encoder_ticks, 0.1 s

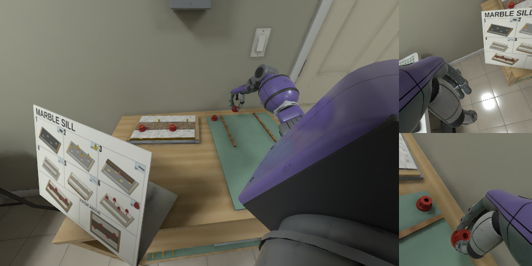R joints 42 61 29 62 59 -76 -28, 436 -673 78, 0 0 -100, 98 -20 0, 15, tips 15 29 124, 24 58 126, 6 61 125, -10 43 56. L joints 150 28 -80 34 90 -115 -19, 558 292 435, -37 20 -91, -79 44 42, 30, tips 15 -24 125, 23 -69 125, 6 -69 125, -10 -40 66. Torso joints 391. Base. Head -49 41. Camera 155 -63 458, 50 -56 -66, -75 -66 0
2530,2737,2380,2759,2724,1185,1727,15,15,29,124,24,58,126,6,61,125,-10,43,56,3758,2363,1141,2435,3074,739,1829,30,15,-24,125,23,-69,125,6,-69,125,-10,-40,66,391,0,0,2048,1496,2518

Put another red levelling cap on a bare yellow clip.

2551,2735,2355,2764,2741,1172,1701,0,18,51,117,22,45,121,6,51,121,-10,43,56,3757,2362,1140,2433,3073,739,1827,30,15,-24,125,23,-69,125,6,-69,126,-10,-40,66,391,0,0,2048,1497,2518
